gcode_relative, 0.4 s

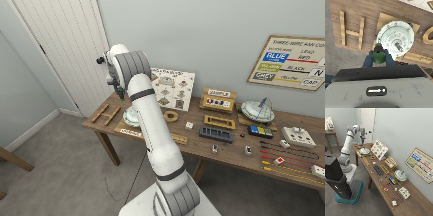R 694 -60 225, 1 0 -100, -52 -85 -1, 31. Base. Head -35 43. Camera -10 103 706, 60 -42 -68, -57 -82 0

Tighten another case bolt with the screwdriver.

G91 G1 X-1.4 Y-1.0 Z-0.1 A0.2 B0.2 C-51.5 S21.7
